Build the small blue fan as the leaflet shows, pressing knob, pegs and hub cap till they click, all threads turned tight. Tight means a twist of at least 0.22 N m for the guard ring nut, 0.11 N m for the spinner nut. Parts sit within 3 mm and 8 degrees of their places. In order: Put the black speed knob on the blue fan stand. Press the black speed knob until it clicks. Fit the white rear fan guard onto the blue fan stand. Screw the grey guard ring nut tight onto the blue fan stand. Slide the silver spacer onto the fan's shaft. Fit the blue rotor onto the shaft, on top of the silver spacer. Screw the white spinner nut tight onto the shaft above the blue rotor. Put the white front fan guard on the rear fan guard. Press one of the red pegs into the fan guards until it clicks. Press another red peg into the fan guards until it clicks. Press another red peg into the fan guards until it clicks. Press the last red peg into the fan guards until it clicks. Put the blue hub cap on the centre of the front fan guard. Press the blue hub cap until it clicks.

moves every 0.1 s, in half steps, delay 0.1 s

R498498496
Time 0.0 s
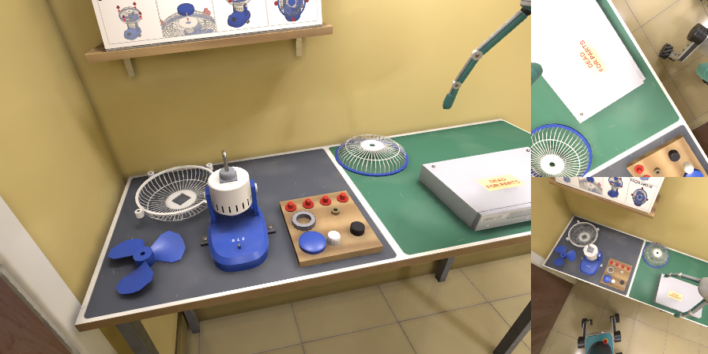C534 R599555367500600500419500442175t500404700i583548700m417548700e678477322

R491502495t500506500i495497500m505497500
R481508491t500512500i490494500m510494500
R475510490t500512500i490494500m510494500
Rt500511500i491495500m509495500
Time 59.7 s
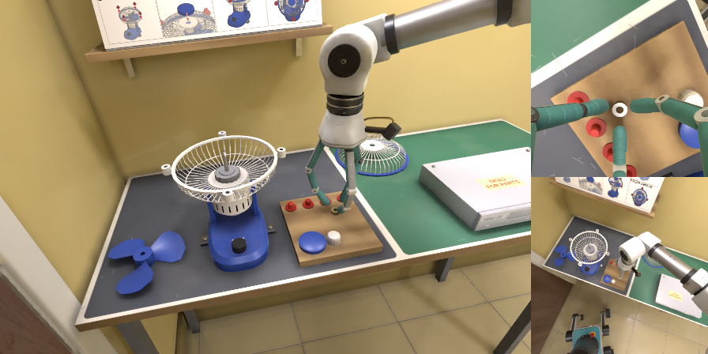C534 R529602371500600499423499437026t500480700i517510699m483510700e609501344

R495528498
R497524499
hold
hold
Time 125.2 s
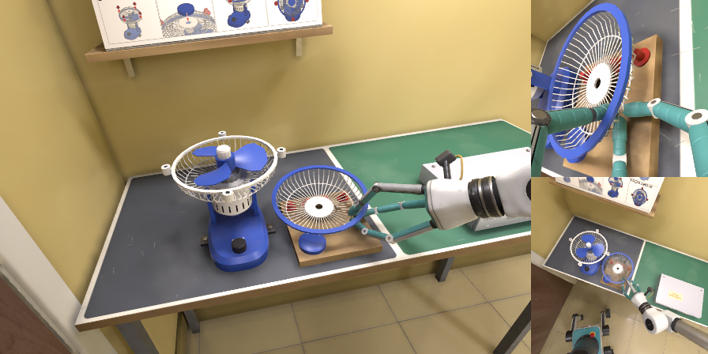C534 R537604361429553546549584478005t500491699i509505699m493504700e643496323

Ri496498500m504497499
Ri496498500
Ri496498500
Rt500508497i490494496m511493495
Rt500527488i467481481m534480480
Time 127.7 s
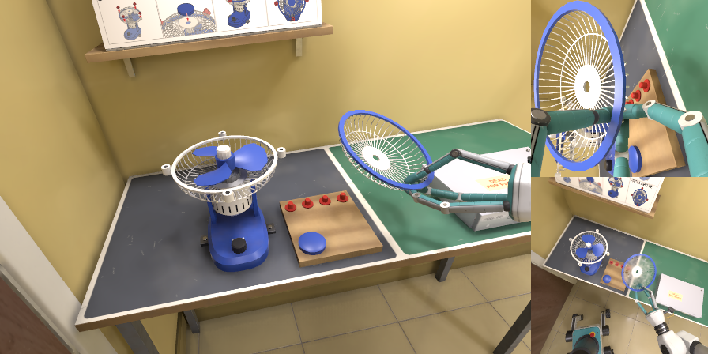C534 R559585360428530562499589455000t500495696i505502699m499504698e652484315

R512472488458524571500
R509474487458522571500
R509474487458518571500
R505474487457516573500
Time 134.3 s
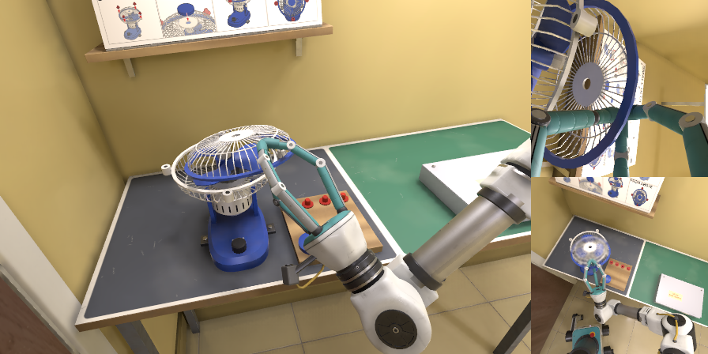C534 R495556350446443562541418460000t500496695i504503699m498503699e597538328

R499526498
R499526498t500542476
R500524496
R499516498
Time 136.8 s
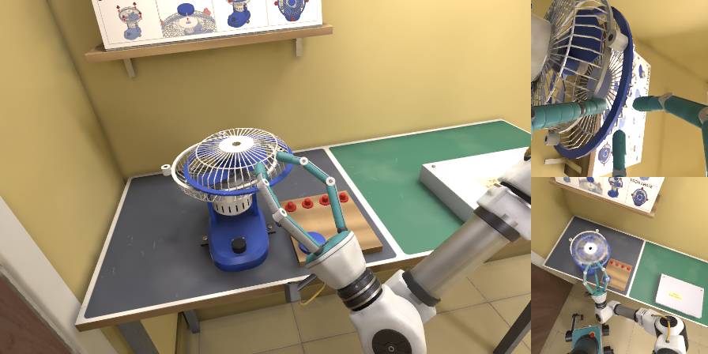C534 R496565349447443563540418460034t500478699i520511699m479512699e595543324

R513516481
R517518479
R518520476e517516479
R520522473e518518476
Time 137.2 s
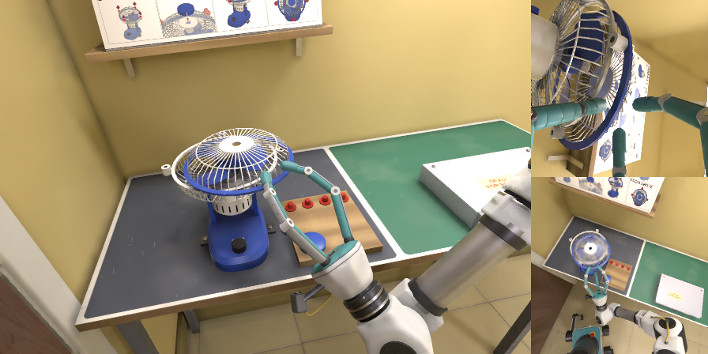C534 R498567346446443563540418460032t500478700i519512700m481511700e595545322

R522524472e517518474
R520522473e514516478
R519520475e514514478
hold
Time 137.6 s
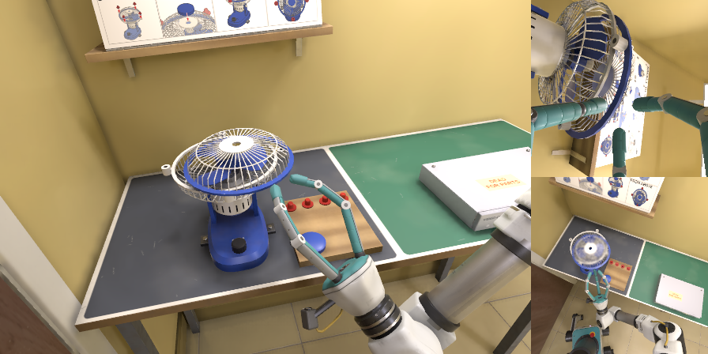C534 R501571342447443563541418460032t500478700i519512700m481511700e597547319

R507506488
hold
hold
hold
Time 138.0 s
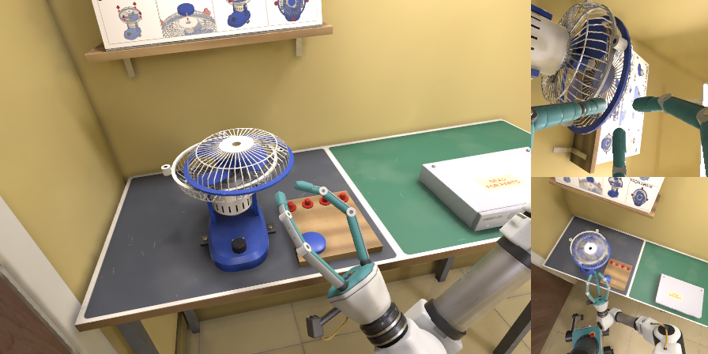C534 R503573341447443563541418460032t500478700i519512700m481511700e598549317

R504494494495496494500
R506490490490490487500
R510486489486486480500
R511484486486484476500
R511484486487484473500
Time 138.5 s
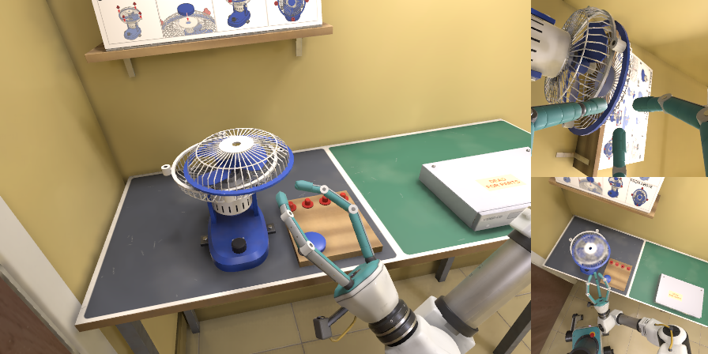C534 R503572340443447563538415464032t500478700i519512700m481511700e603545319

R511482486490484474500
R511480486492482473500
R509480487495482471500
R508478489497482470500
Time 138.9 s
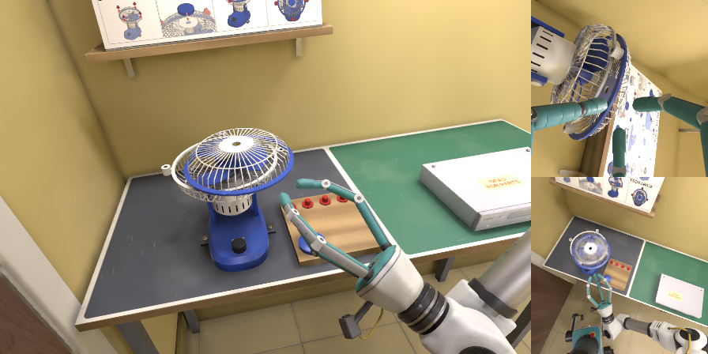C534 R504571338429463560527407474032t500478700i519512700m481511700e613536323

R506478490499482470500
R506478490502482471500
R504478489505482469500t500497500i502501500m498501500
R503476492508482470500t500492500i507503500m493504500
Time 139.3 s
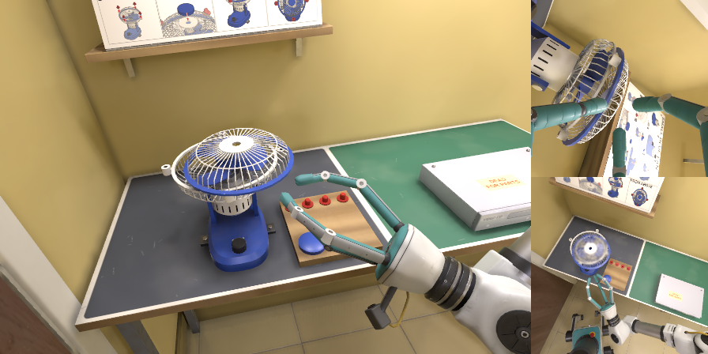C534 R505569336419476553513403478032t500478700i519512700m481511700e621525327

R501476493510482469500t500487500i511506500m489507500
R501476493510480469500t500484500i514508500m486508500
R499476494511480468500t500484500i515509500m485509500
R500476496514480469500t500483500i515509500m485509500
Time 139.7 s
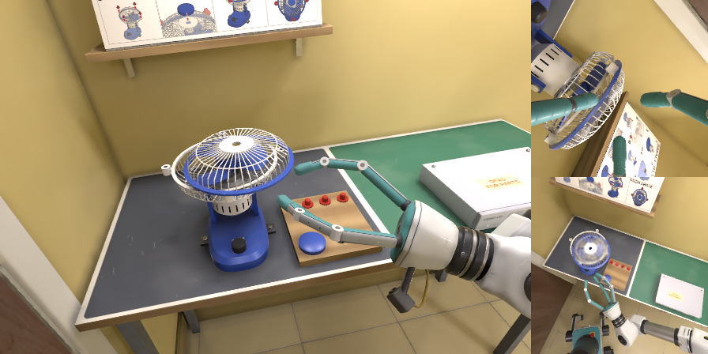C534 R505566335411489544499403474058t500464700i530517700m470517700e629514328

R498474496516480468500t500483500i515509500m485509500
R496472497518480467500t500487500i512507500m488507500
R493472499520480466500
R492472497522478467500t500497500
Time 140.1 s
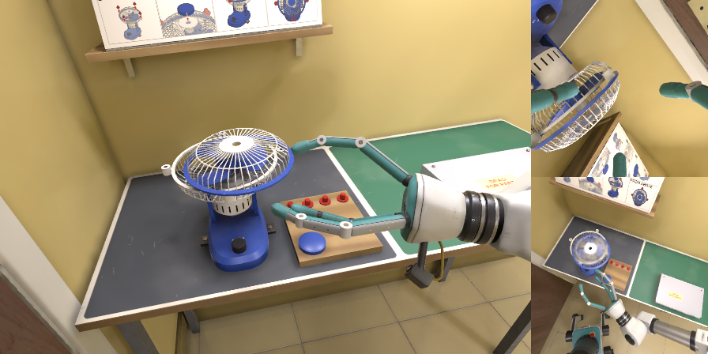C534 R504564334406502534486407466101t500442700i549529700m451528700e635503328

R490470498524478467500
R490470498527478468500
R489470501529478467500
R487470501530478466500
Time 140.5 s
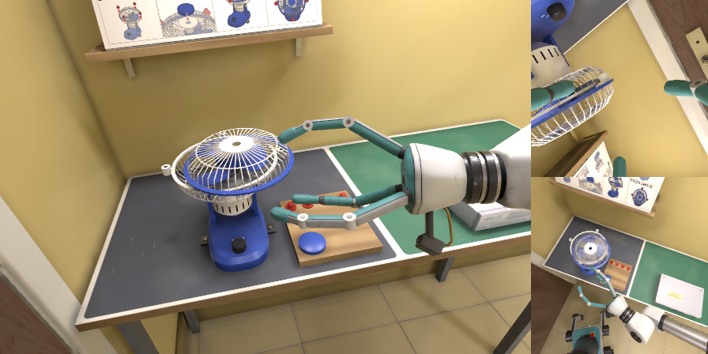C534 R503560333404516524474416452107t500440700i552530700m448530700e641493326

R485468501532476465500
R484468503534476464500
R481468502534476464500
R481472502533480467500
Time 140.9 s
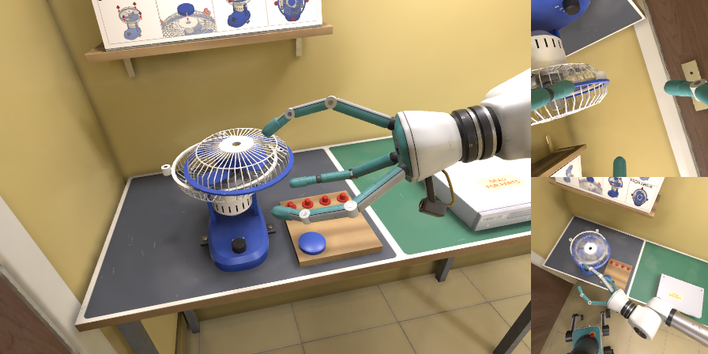C534 R501557334406530516467431435107t500440700i552530700m448530700e644487324

R481476498529482473500
R481480498525484477500
R479480497527484476500e494504505
R475476499531482472500e485510511
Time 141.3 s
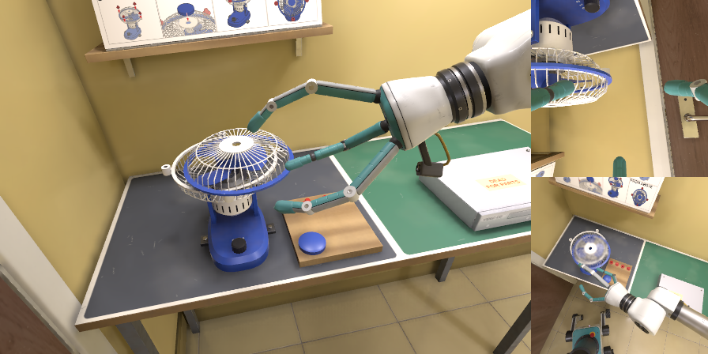C534 R499554335410543511466449421107t500440700i552530700m448530700e644485324

R471476500537478467500
R470474503542476463500
R472476506543476460500
R471476509544476457500
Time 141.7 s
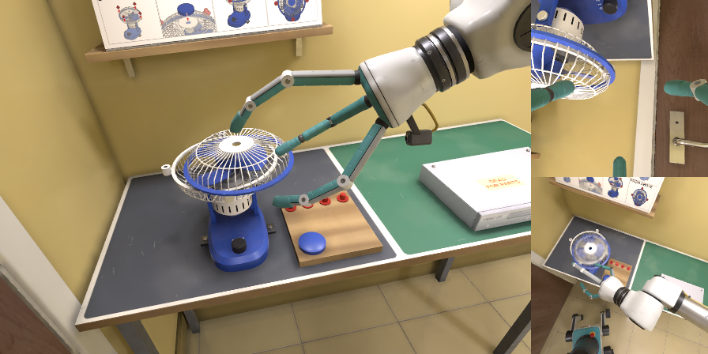C534 R496552336416553511468467411107t500440700i552530700m448530700e641487327

R472478511543476455500
R470480512544476453500
R471484514543476451500
R470488516543478451500
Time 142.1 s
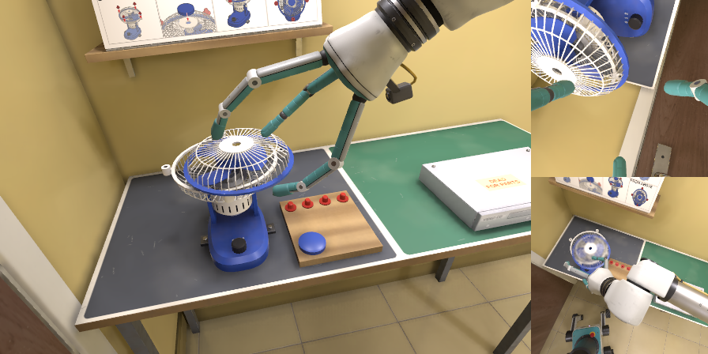C534 R492549338430570515478499402107t500440700i552530700m448530700e630489335

R470492516540480448500e383498562
R471496518539482446500e371490559
R472502520535486444500e357484554
R470506521532490441500
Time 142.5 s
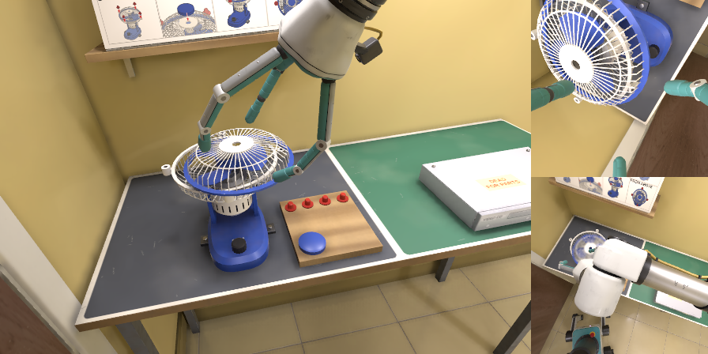C534 R489549342449582525494525403107t500440700i552530700m448530700e611490345

R472510520529494440500e341474537
R473514522524500438500e338468527
R478520519518502445500
R484530514510504460500
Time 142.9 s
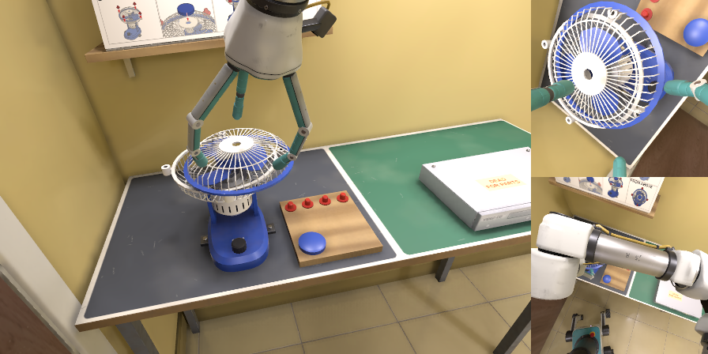C534 R486551346472589535507539408107t500440700i552530700m448530700e586487352

R492530506504504476500
R499522503501502488500
R500510500
hold
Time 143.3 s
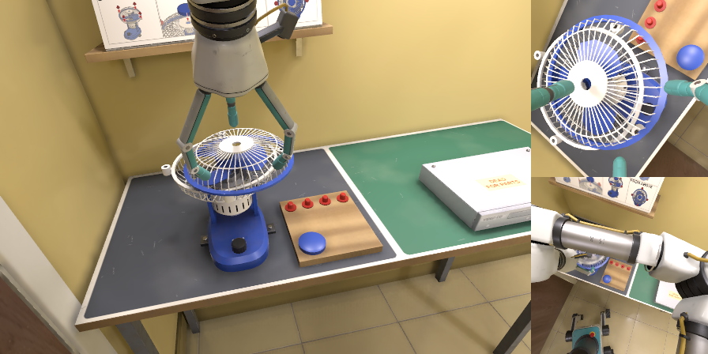C534 R485556349492591541515541410107t500440700i552530700m448530700e572486353

hold
hold
R497508499495500498500
R496518502488502499500
R495526504484502499500
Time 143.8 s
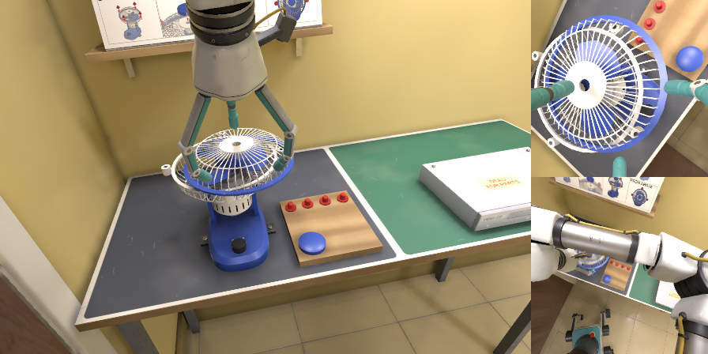C534 R485557349493591540515541410107t500440700i552530700m448530700e572486353

R496530506483502497500
R496526506485500496500
R497522504486500498500
R498514501
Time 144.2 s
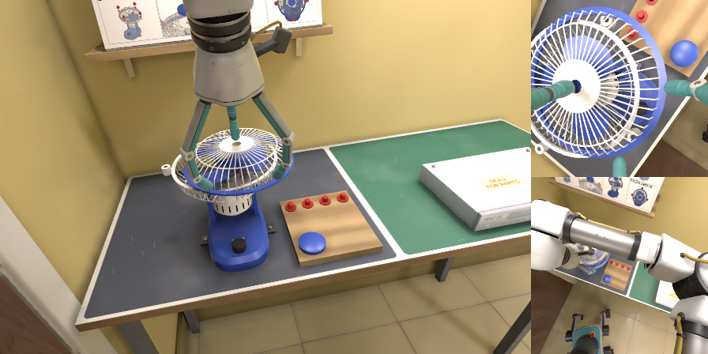C534 R485562350495595532515532407107t500440700i552530700m448530700e573489353

R499508498
hold
Rt500502500i499499500m502499500
Rt500508500i494496500m506496500
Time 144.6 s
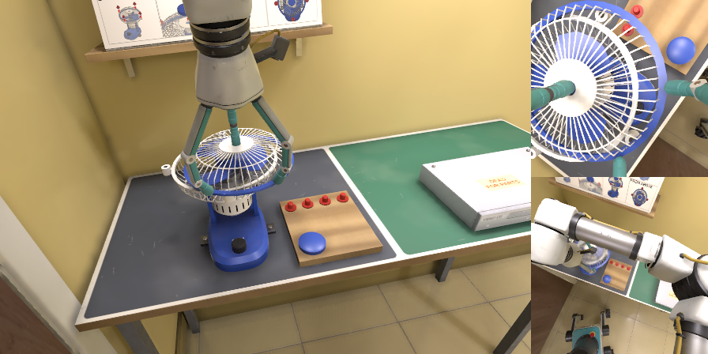C534 R485564350496596528515528405107t500440700i552530700m448530700e573490353

Rt500511500i491495500m510494500
Rt500503500i491495500m510494500
Rt500498500i502501500m510494500
Rt500504499i495497499m503498499
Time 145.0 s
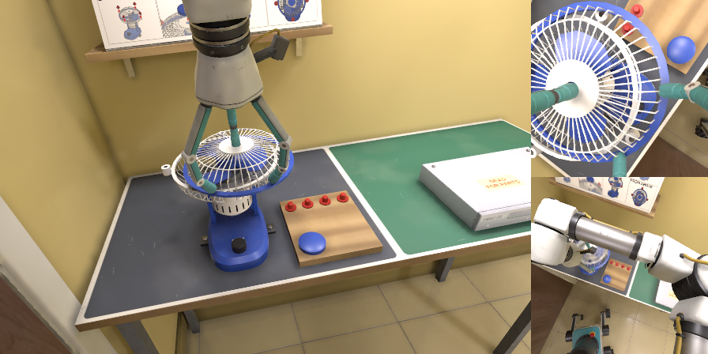C534 R485564350495596528515528405093t500446700i546527700m455526700e573490353

Rt500515499i485492498m510494499
Rt500524497i475486496m518489497
Ri477485497m521486497
Ri479484497m521485497
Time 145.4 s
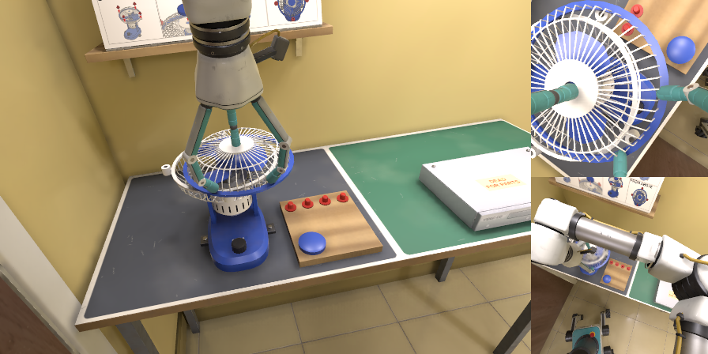C534 R485564350495596528515528405089t500448699i542526699m457526699e573490353

Ri480483496
Rt500519498
Rm520484496
hold
Ri481483497m519484497
R496494500499500498500
R489488505496500497500
R482486513
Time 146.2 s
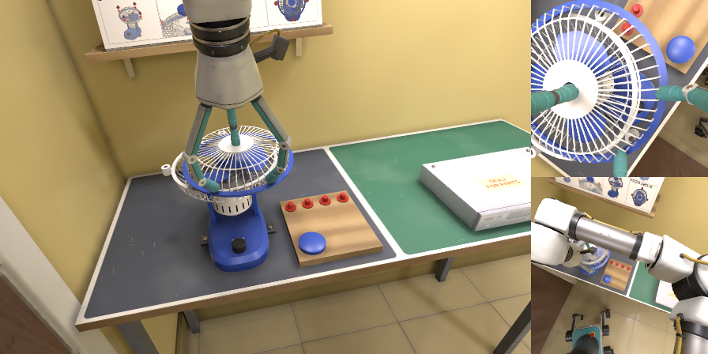C534 R485564350496596528515528405087t500448699i542525699m458525699e573490353

R474488519495500498500i481482497m517483497
R470492521i484483497
R466496522
R471496518
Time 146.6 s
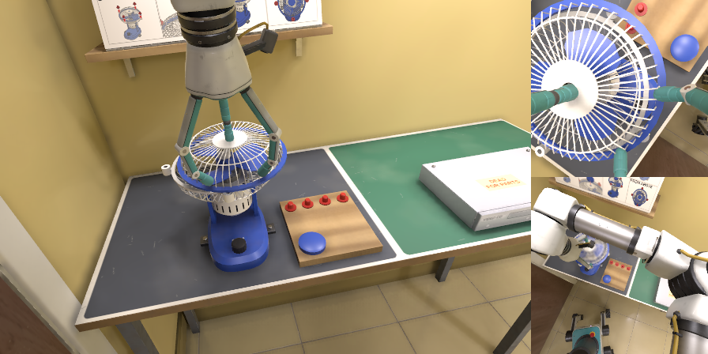C534 R481563352497597525515525404085t500448699i540524699m460524699e570490353

R481496511500500500500i485482497m515483497
hold
hold
hold
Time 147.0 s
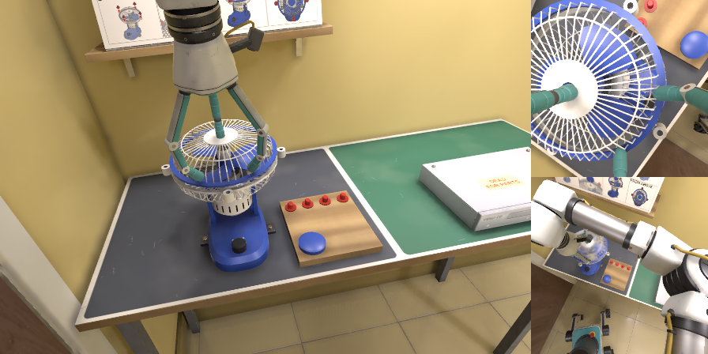C534 R478562355497597524516524404085t500447699i541524699m460524699e567490352

R499506498496500500500i485483497m514483497
R499514498490498498500
R499514498488498499500
Ri486482497m513483497
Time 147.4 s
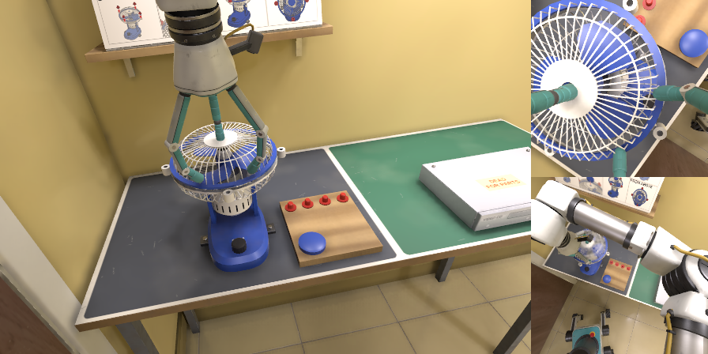C534 R477563355497597522516522404085t500447699i541523699m460524699e567490352

hold
hold
hold
Rt500516499i490488498m510488498
Rt500505500i497496500m503496500
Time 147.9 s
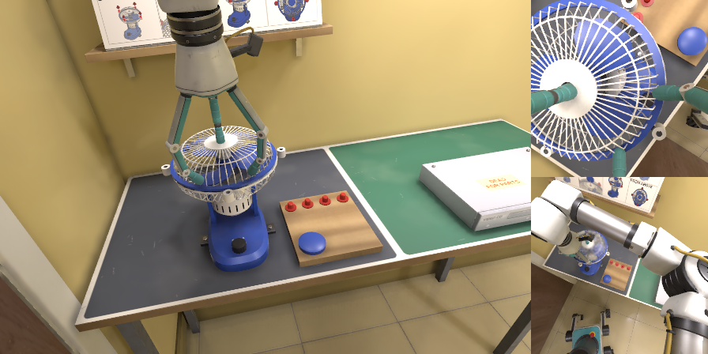C534 R477565355497598519516519403085t500446699i541523699m459523699e567491352

Rt500499500i501500500m499500500
Rt500499500i501500500m499501500
Rt500499500i502500500m498501500
Rt500498500i502501500m498501500
R500496496
R501480497
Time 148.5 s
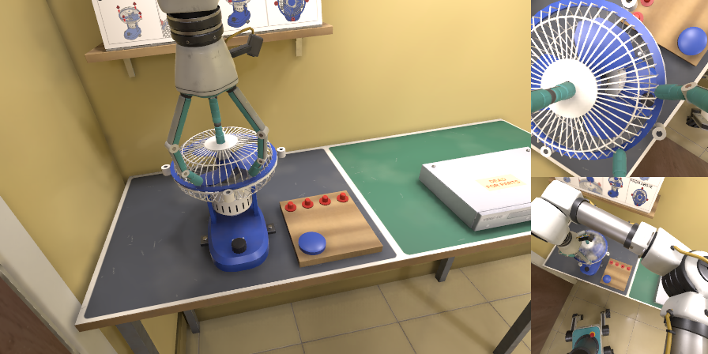C534 R477565355497598519517519403091t500443699i543524700m457525700e567491352

R505462497501496497500t500504501i497499500m503499500
R527450505499486494500t500510501i492496500m508496500
R554450512498478490500t500513501i489494500m510494500
R589468524496470486500t500512500i490494500m510494500
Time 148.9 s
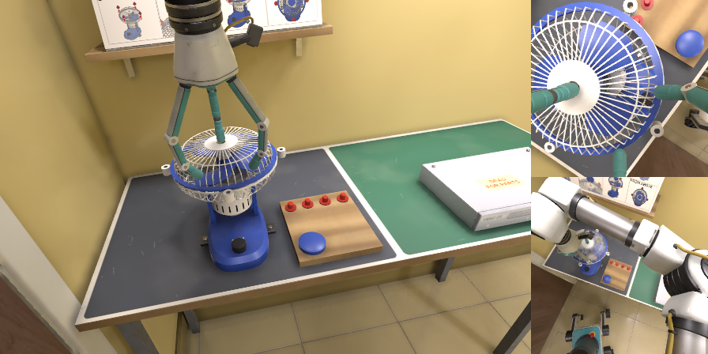C534 R478561355498598519519519404085t500447699i541523700m460524700e568489352

R615488534495466485500t500512500i489494500m510494500
R627516544495466485500t500512500i489494500m510494500e608488495
R627538549495468485500t500512500i489494500m510494500e606500490
R620562552492470484500t500512500i489494500m511494500e593506487
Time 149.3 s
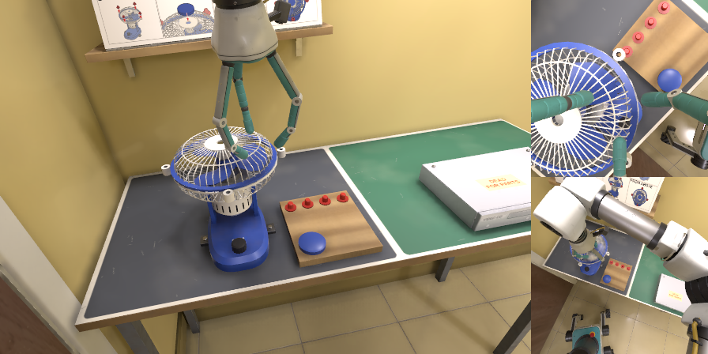C534 R495558360502599516536515408053t500464700i527515700m473516700e582486353

R611580554492470484500t500513500i495497500m509495500e581520484
R601592554491468482500t500511500i495497500m505497500e566524485
R593602551491466482500t500506500m502498500e549528486
R586608550491464482500t500503499i494496499m505497499
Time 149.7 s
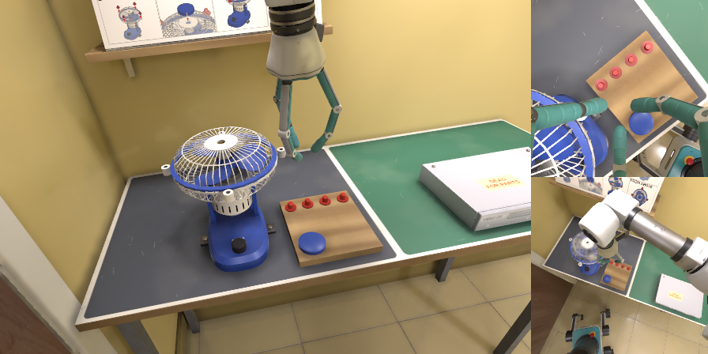C534 R511567368507599513550508414028t500479700i518510700m484510700e595488351

R580614548490462483500t500501500i499500500m501500500
R571612544488462484500
R563606539489464485500i502501500
R544588528492472488500
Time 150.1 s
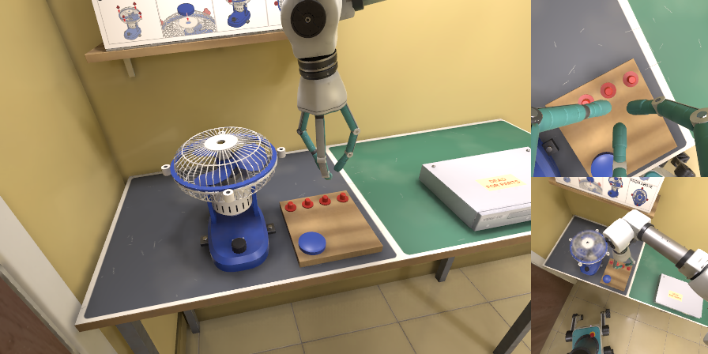C534 R525585376515598510567498426019t500483699i513508699m487508699e599493349

R529570515m499500500
R513542505498492496500
R506520499
R502506499
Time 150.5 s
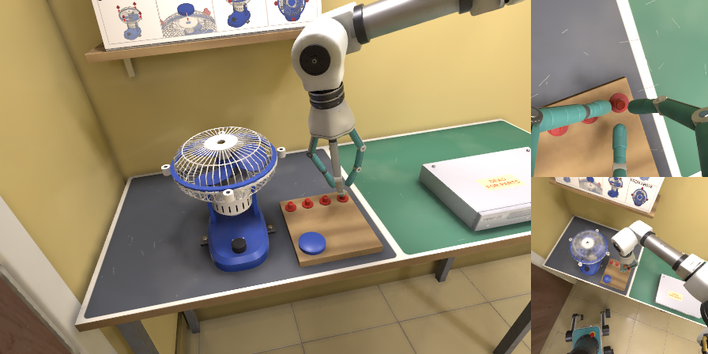C534 R533600381520598507577489437021t500483700i515508699m485509700e598497348

hold
hold
hold
R502506499
R504516500
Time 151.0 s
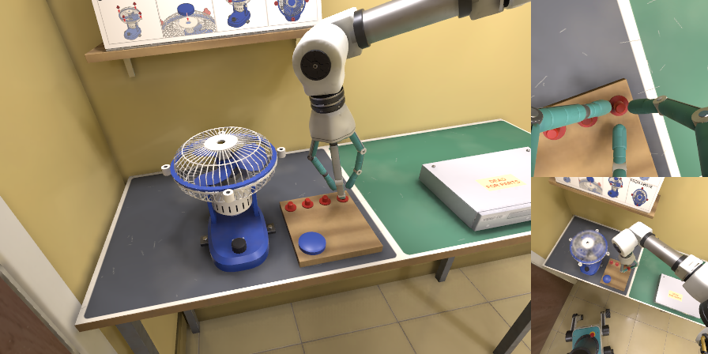C534 R534601381520598507577489437021t500483700i515508699m485509700e598498348

R507524501501498502500
R507524501
R504516500
R504508498502500499500
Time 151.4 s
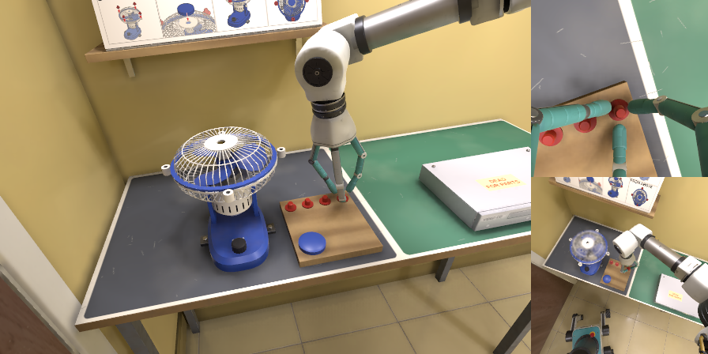C534 R534605381519598508577490437021t500483700i515508699m485509700e598499348

hold
Rt500503500i498499500m502499500
R499498498500500500500t500505500i496498500m504497500
Rt500505500
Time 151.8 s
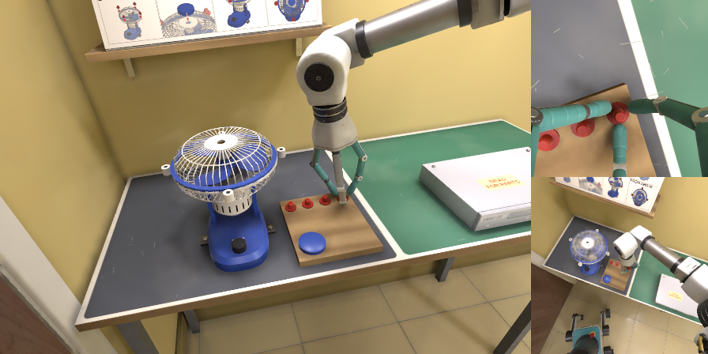C534 R535606382519598508577490437021t500484700i515508699m485509699e598500348

Rt500505500i496498500m504498500
Rt500501500i496498500m501500500
Rt500502500i499500500
Rt500506498i495497498m507496498
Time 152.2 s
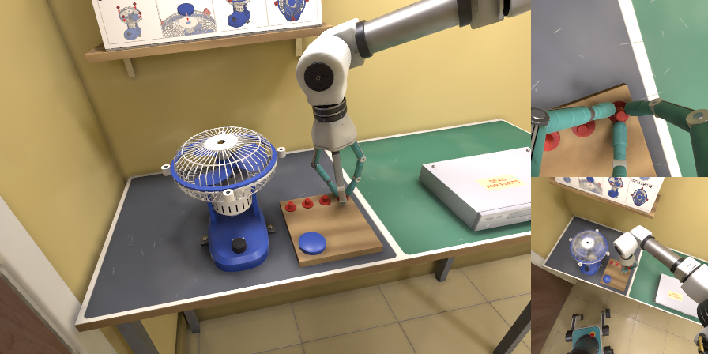C534 R535606382519598508577490437013t500488700i511507700m488507700e598500348

Rt500509497i490494496m511493496
hold
Rt500509496
Ri491494496m512493495
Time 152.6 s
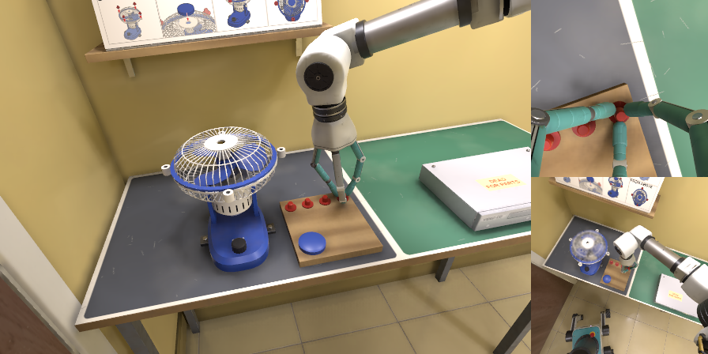C534 R534606382519598508577490437012t500488700i510506699m488507700e598500348

hold
Rt500510497i491494496
Ri490494496
Rm513492495
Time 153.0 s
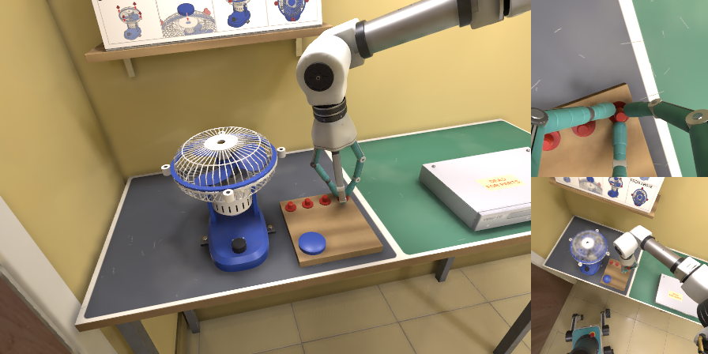C534 R534606382519598508577490437012t500488699i509506699m488507700e598500348

R501488497
R501472497t500511496
R495450498500492500500t500512496i489493495m515492494
R482432500498480501500t500513496i488492495m516491494
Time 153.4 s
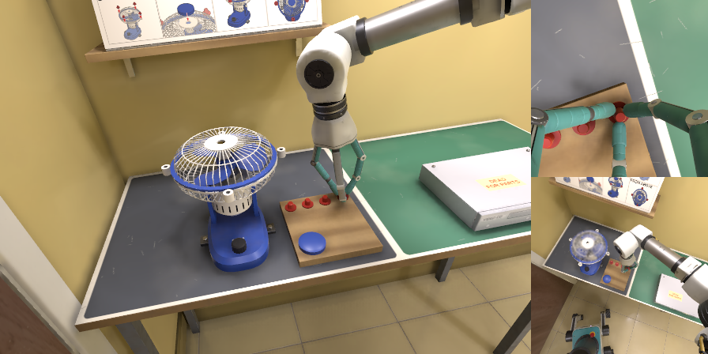C534 R535604382519598508577490437012t500488699i509506699m488507700e599499348

R461414501499466503500m514492494
R436400506499456503500m512492495
R418390508499450503500t500510496i488492495
R406386511498448501500e447458518
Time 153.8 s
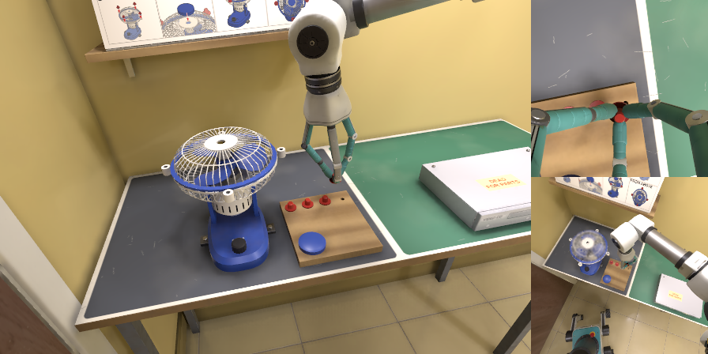C534 R528591383516598511587491452008t500490699i508506698m490506699e599495349

R400386514498448501500e438458518
R397388515500448500500e437454516
R395390516500446500500
R392394515502444499500
